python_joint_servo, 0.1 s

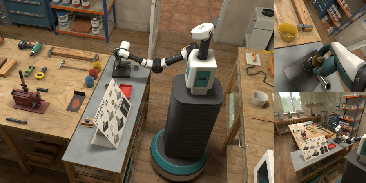R joints 49 7 68 -25 -93 50, 614 -378 135, 1 1 -100, 49 -87 -1, 55, tips 16 12 124, 23 81 125, 7 81 125, -10 41 66, -21 39 59. Torso joints 371. Base. Camera 431 1444 1607, 0 -70 -72, -100 -3 2
arm.servo_j([0.848, 0.128, 1.190, -0.429, -1.621, 0.876])
arm.gripper.move(0.055)
arm.move_thumb(0.016, 0.012, 0.124)
arm.move_index(0.023, 0.081, 0.125)
arm.move_middle(0.007, 0.081, 0.125)
arm.move_ring(-0.010, 0.041, 0.066)
arm.move_little(-0.021, 0.039, 0.059)
torso.move(0.371)
base.move(0.000, 0.000, 0.000)

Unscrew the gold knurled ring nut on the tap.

arm.servo_j([0.997, 0.077, 0.878, -0.605, -1.732, 1.303])
arm.move_little(-0.022, 0.039, 0.059)
